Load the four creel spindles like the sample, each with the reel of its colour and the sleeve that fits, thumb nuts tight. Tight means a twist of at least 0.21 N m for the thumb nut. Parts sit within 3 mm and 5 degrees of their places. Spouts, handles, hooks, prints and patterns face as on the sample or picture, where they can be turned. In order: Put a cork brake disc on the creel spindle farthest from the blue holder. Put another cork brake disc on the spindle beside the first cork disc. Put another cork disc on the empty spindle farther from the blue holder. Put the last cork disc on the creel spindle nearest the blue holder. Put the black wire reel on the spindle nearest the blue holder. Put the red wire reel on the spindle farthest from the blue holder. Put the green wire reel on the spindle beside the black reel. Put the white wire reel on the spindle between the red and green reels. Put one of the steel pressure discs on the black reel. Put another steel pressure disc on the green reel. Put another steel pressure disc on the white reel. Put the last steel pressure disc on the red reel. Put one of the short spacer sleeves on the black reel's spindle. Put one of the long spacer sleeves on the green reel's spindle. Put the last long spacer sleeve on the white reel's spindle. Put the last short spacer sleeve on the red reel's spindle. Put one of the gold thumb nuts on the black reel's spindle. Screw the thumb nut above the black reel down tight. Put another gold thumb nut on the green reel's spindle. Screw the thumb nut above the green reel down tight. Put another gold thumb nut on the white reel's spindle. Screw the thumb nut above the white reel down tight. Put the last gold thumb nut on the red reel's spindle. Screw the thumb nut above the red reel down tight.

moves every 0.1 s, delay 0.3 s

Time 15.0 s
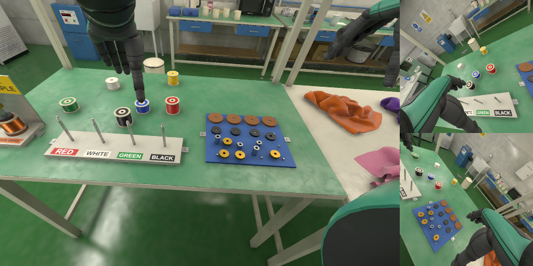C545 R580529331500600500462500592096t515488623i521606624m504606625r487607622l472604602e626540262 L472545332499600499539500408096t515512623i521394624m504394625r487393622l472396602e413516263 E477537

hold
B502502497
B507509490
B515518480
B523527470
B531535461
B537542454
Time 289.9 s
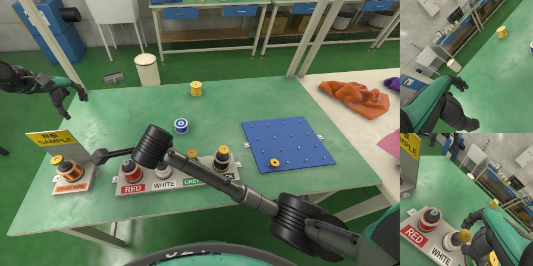C551 R473611319500600500477500597035t507521624i526570625m510573626r490541558l478541552e554597270 L400600359500600500483500401075t515498625i523409625m507409625r490460566l478461559e387560252 E492549

R502497500t501501500m499499500
R506486501r500500502l500500502
R515475502r500500502l500500502
R531474503r500500502
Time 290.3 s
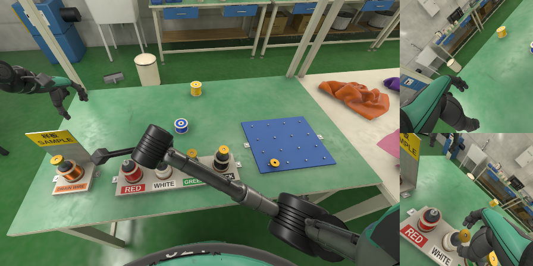C551 R473611319500600500477500597045t514517624i524576625m507577625r490540562l479540556e554597270 L400600359500600500483500401075t515498625i523409625m507409625r490460566l478461559e387560252 E492549

R547482504r500500502
R557490505l501500501
R560495505
R560499505
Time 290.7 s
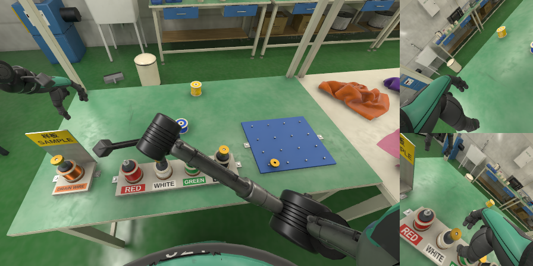C551 R481603320499600500477499597044t515517624i524576625m506576625r490541565l478539559e561596271 L400600359500600500483500401075t515498625i523409625m507409625r490460566l478461559e387560252 E492549

R559501506e552493482
R559502506e553489480
R559503505
R559505505
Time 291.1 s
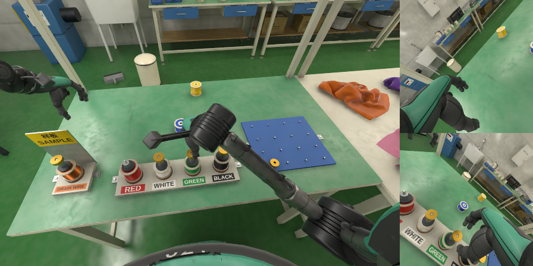C551 R505601322499600500477499597044t515517624i524576625m506576625r490541566l479539559e580596265 L400600359500600500483500401075t515498625i523409625m507409625r490460566l478461559e387560252 E492549

R559506505
R559508505
R559510505
R558512506
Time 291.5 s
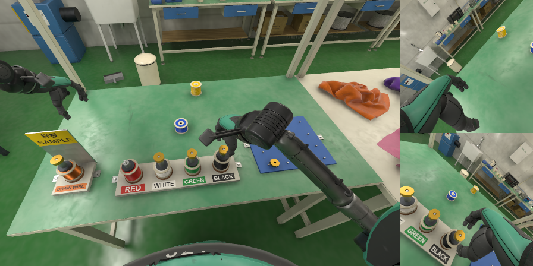C551 R526602324499600500477500597044t515517624i524576625m506576625r490541566l479539559e596591257 L400600359500600500483500401075t515498625i523409625m507409625r490460566l478461559e387560252 E492549

R557515506
R554522505
R549530504
R537540503
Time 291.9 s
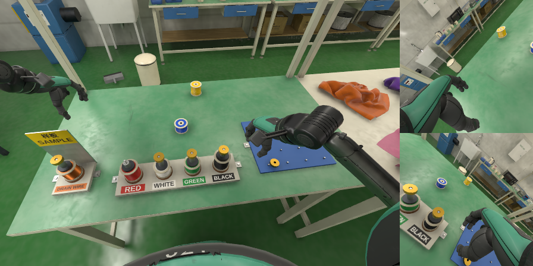C551 R549606326500600500476500597044t515517624i524576625m506576625r490541566l479539559e612580242 L400600359500600500483500401075t515498625i523409625m507409625r490460566l478461559e387560252 E492549

R524546503500501500500
R511544501
R504536500
R501524500
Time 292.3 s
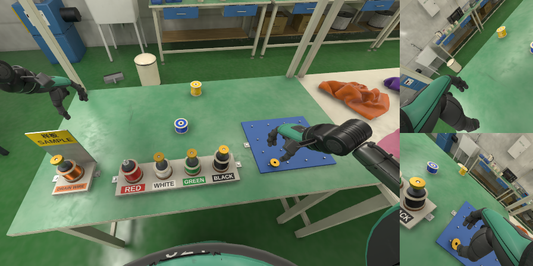C551 R568617327500600500476500597044t515517624i524576625m506576625r490541566l479539559e616575230 L400600359500600500483500401075t515498625i523409625m507409625r490460566l478461559e387560252 E492549

R500515500
R499507500
hold
hold
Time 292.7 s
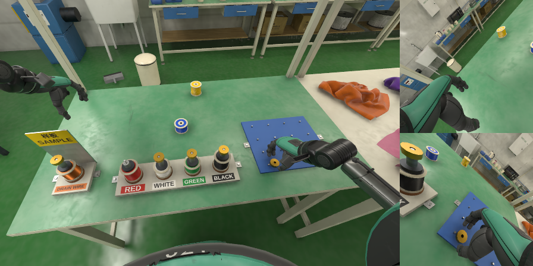C551 R572632328500600500477500597044t515517624i524576625m506576625r490541566l479539559e613578227 L400600359500600500483500401075t515498625i523409625m507409625r490460566l478461559e387560252 E492549

hold
Rt500505500i500495500m500495500
hold
Ri500495500m500495500
Rt500504500i500495500m500494500
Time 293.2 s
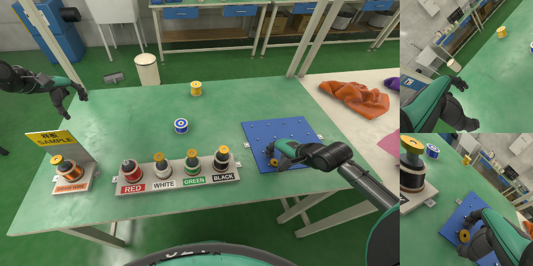C551 R571634328500600500477500597044t515517624i524576625m506576625r490541566l479539559e612578227 L400600359500600500483500401075t515498625i523409625m507409625r490460566l478461559e387560252 E492549

Rt500504500i500495500m500495500
Rt500504500i500495500m500494500
Rt500504500i500495500m500494500
Rt500499500i500495500m500499500
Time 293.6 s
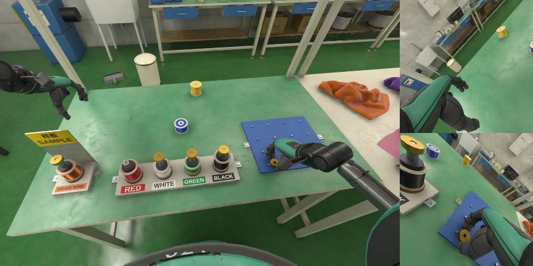C551 R571634328500600500477500597032t515522624i524569625m506569626r490541566l479539559e612578227 L400600359500600500483500401075t515498625i523409625m507409625r490460566l478461559e387560252 E492549

Rt500503499i500499500m500498499
Rt501511498i499497499m500496498r500500498l500500499
Rt502518496i499495498m500493497r500500497l500500497
Rt501514497i499495498m500494498
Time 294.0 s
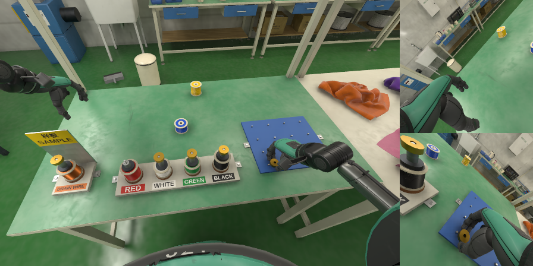C551 R571634328500600500477500597028t515523625i524565626m506566626r490541566l479539559e612578227 L400600359500600500483500401075t515498625i523409625m507409625r490460566l478461559e387560252 E492549

R500494500t501513497i499494498m499493498r500500497
R500485500500498500500r500500497l501500498
R498471500500495500500t501513497l501501498
R496458500500491500500i499493498m500492497r500500497l501501498
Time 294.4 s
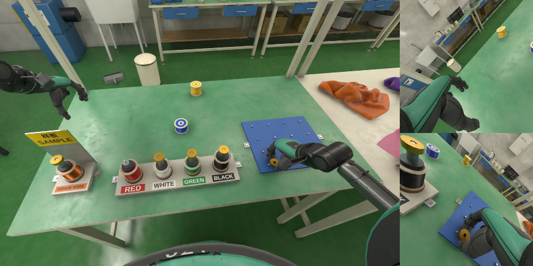C551 R571634328500600500477500597025t515525624i524565625m506566626r490540563l479539557e613578227 L400600359500600500483500401075t515498625i523409625m507409625r490460566l478461559e387560252 E492549

R487450499500486500500t501516496l500500498
R476450497500483500500t501517495i499492498m500491496r500500497l500500498
R465456496500481500500t501518495l500500498
R456465496500480500500r499501498
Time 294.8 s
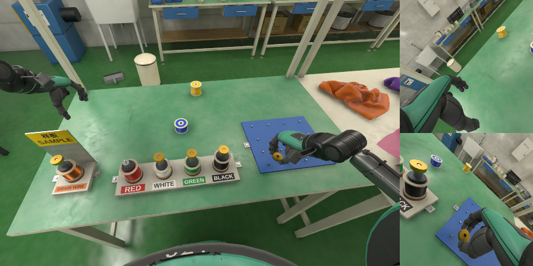C551 R570621328500600500469500595025t515525624i524565625m506565626r491541560l479540554e616574229 L400600359500600500483500401075t515498625i523409625m507409625r490460566l478461559e387560252 E492549

R451475495499480500500i499491498l500501499
R450483495500480500500e498498539
R451488495500479501500t500517496r500501499l500501499e489509537
R451491495500479501500e481518535
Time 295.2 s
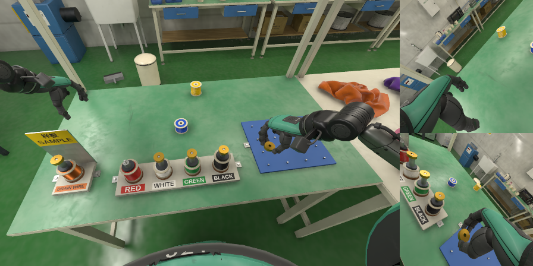C551 R555605326500600500445500584024t515526624i524565625m506565625r490541557l479540552e622567239 L400600359500600500483500401075t515498625i523409625m507409625r490460566l478461559e387560252 E492549

R450493495500479501500
R451495496500479501500t500518495i498492498r500501499
R452497496500479501500
R452497496500480501500
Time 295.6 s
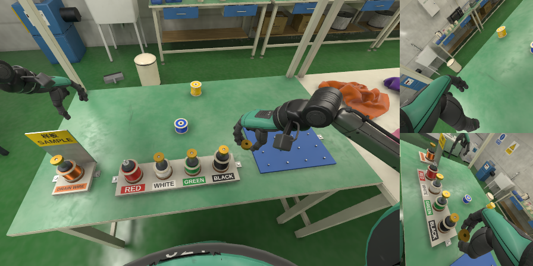C551 R536601324501600500424501565024t515526624i524564625m506565625r490542557l478541551e618569254 L400600359500600500483500401075t515498625i523409625m507409625r490460566l478461559e387560252 E492549

R452497495500480501500
R453498495500480501500
R453499495500479500500
R452499495500479500500
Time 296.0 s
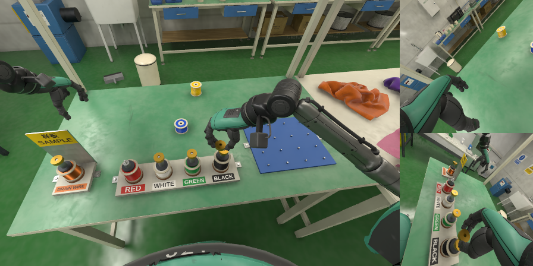C551 R516600323500600500409500541024t514526624i524565626m506565625r490542556l478541551e606578268 L400600359500600500483500401075t515498625i523409625m507409625r490460566l478461559e387560252 E492549

R451499495501480501500
R450500495501480501500
R448501494500480501500
R446501494500480501500
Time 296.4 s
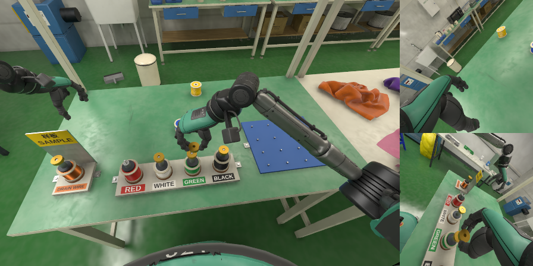C551 R497600321501600500401501513024t514526624i524565626m506565625r490542556l478541551e590582280 L400600359500600500483500401075t515498625i523409625m507409625r490460566l478461559e387560252 E492549

R445502495500480501500
R443503495500480501500
R444505495500482500500
R448506495501485501500
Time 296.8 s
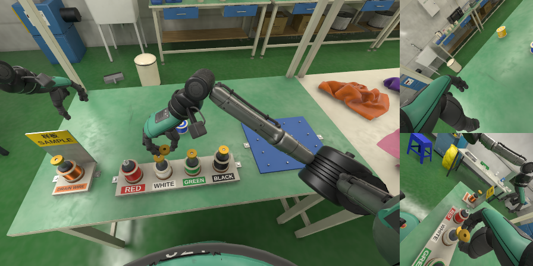C551 R473601318500600500402500481024t514526624i524565626m506565625r490542556l478541551e567581292 L400600359500600500483500401075t515498625i523409625m507409625r490460566l478461559e387560252 E492549

R458509496501489501500
R471511497501492501500
R484511498500495501500
hold
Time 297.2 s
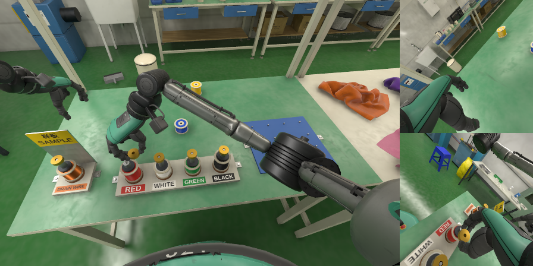C551 R455603317501600500408501461024t514526624i524565626m506565625r490542556l478541551e550577295 L400600359500600500483500401075t515498625i523409625m507409625r490460566l478461559e387560252 E492549

R499501500
hold
hold
R500502499
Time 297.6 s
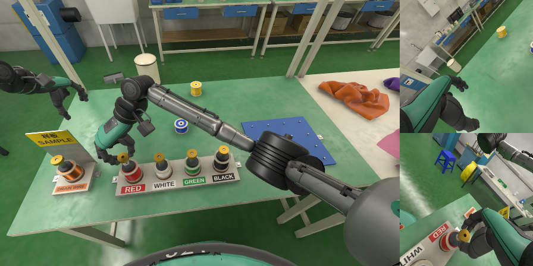C551 R448606316500600500410500456024t514526624i524565626m506565625r490542556l478541551e542575295 L400600359500600500483500401075t515498625i523409625m507409625r490460566l478461559e387560252 E492549

R500503499
R500504499
R500504500e501498502
R500506500e503497504
R500507500e504497504
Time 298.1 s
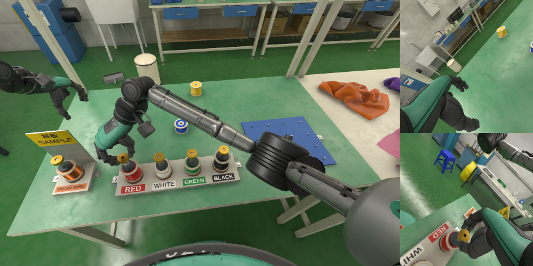C551 R448607316500600500410500456024t514526624i524565626m506565625r490542556l478541551e542575295 L400600359500600500483500401075t515498625i523409625m507409625r490460566l478461559e387560252 E492549

R501507500
R501506499
hold
hold
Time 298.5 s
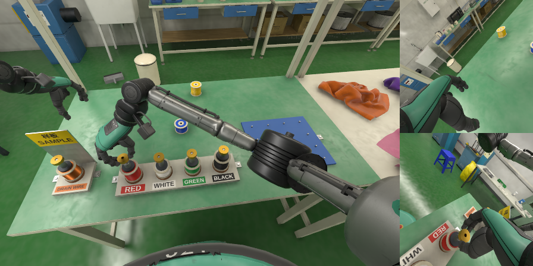C551 R448608316499600500410499456024t514526624i523564626m506565625r490542556l478541551e543574296 L400600359500600500483500401075t515498625i523409625m507409625r490460566l478461559e387560252 E492549

hold
R501502500
R501500500
R501498500
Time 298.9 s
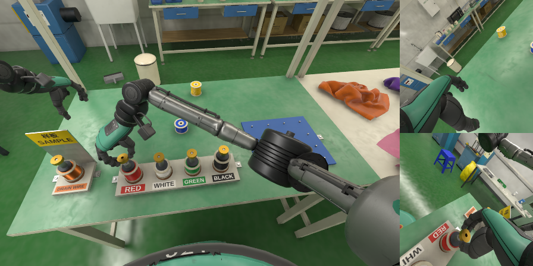C551 R448608316499600500410499456024t513526624i523564625m506565625r490542556l478541551e543574296 L400600359500600500483500401075t515498625i523409625m507409625r490460566l478461559e387560252 E492549

R501496499t504517495i499492497m501491497
R501494499
R500494500
R500496500
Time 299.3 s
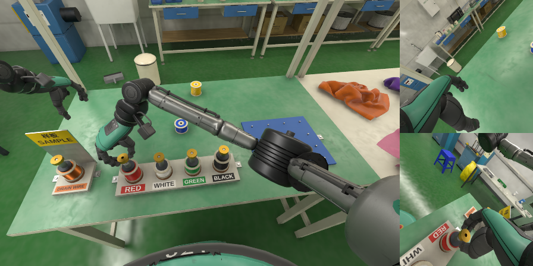C551 R448608316500600500410500456024t513526624i524564626m506565625r490542556l478541551e543574296 L400600359500600500483500401075t515498625i523409625m507409625r490460566l478461559e387560252 E492549

hold
hold
hold
R501500500502500502500
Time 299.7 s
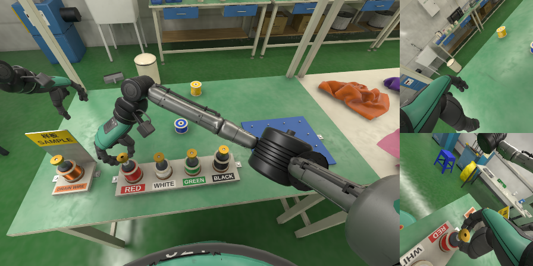C551 R448606316500600500410500456024t515526624i524565625m507565625r490542556l478541551e543574296 L400600359500600500483500401075t515498625i523409625m507409625r490460566l478461559e387560252 E492549

R501500500504500505500
R502501499504500507500
R502500499504500506500
R502500499503500504500
hold
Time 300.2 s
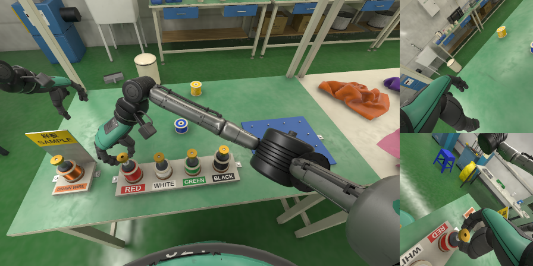C551 R448606316496600503410498456024t515526624i524565625m507565625r490542556l478541551e546576295 L400600359500600500483500401075t515498625i523409625m507409625r490460566l478461559e387560252 E492549

hold
hold
hold
hold
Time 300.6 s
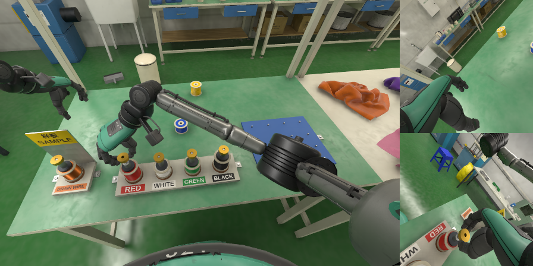C551 R449607316491599507411495456024t515526624i524565625m507565625r490542556l478541551e548577295 L400600359500600500483500401075t515498625i523409625m507409625r490460566l478461559e387560252 E492549

R500499499
hold
Rt500517495i498491497
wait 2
R501501499
R501503499
R500504499
